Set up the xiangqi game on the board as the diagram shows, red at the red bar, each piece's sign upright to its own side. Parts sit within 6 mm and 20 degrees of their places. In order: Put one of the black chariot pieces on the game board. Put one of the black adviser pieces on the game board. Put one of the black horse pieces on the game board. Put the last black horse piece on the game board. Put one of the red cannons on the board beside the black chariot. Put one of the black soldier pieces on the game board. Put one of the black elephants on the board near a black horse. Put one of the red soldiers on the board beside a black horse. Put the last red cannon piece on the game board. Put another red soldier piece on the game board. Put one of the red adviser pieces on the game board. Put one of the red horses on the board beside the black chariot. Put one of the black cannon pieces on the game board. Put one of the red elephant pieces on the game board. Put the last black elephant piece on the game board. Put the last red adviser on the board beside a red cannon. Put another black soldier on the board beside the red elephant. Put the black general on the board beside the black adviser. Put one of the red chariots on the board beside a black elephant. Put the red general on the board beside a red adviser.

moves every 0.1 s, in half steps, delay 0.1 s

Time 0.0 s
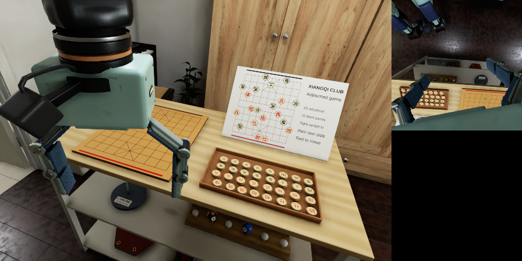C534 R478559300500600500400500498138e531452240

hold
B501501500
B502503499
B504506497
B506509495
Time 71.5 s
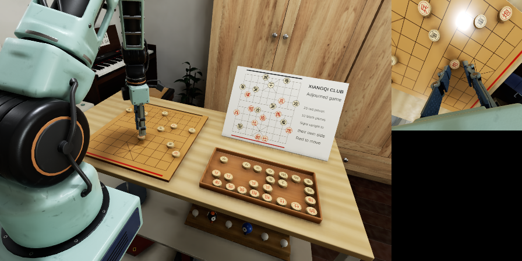C534 R454613423500600501541501409036e468478366

R570486461500570500500
R574490459500574500500
R576494458500578500500
R577496459500578500500
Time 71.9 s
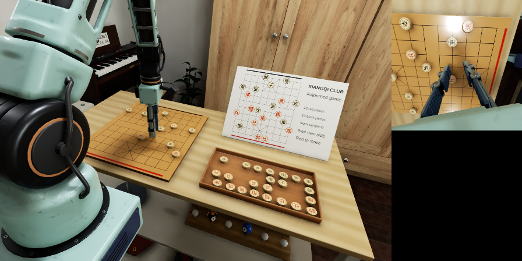C534 R469610415500600501490501401036e470472359

R576496458497576500500
R578496457497578500500
R576500458500578500500
R577500456500578500500
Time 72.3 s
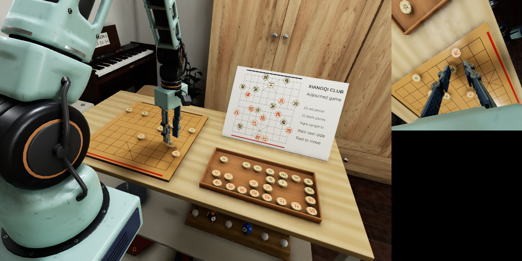C534 R486609406500600500435500424036e473469354

R576500458499576499500
R577502456499576499500
R573504458499576499500
R576504458499576499500
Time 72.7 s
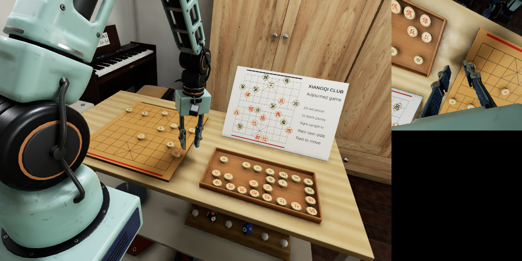C534 R503609396500600500403500474036e477468352

R577504459500576500500e514508505
R576508458500578500500e516512506
R574512459499576499500e523516507
R573516458499574499500
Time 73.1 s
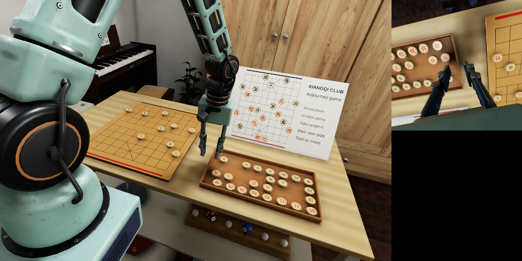C534 R520610387499600500406499534036e481470352

R562520464500566497500
R549526472500558497500
R529530486500540500500
R515528492500526500500
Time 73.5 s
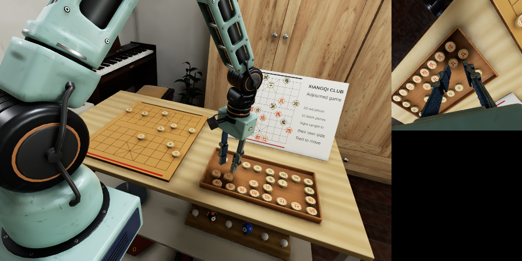C534 R534615380500600500434500575036e487475354

R507518495500514497500
hold
R499500501500500500500
hold
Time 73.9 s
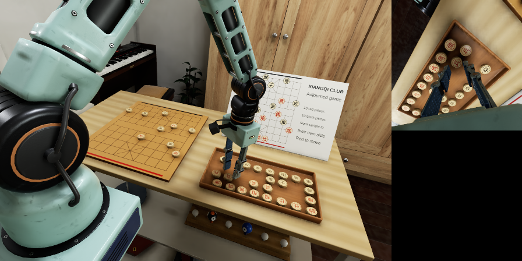C534 R536619379500600500445500583036e489478356

R500500500
hold
R499506499
R497514500
R497522500
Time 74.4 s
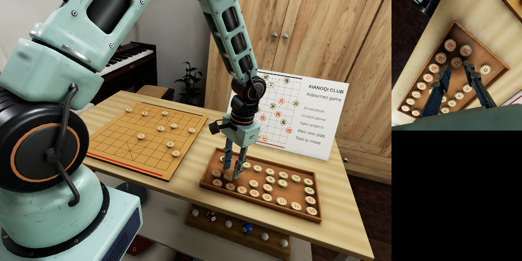C534 R536619379500600500445500583036e490478356

R500528500500500500465
R500520500
R500506500
R500502500
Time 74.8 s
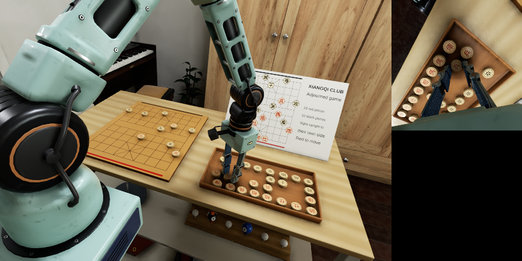C534 R536624379500600500445500583031e492481358

hold
hold
hold
hold
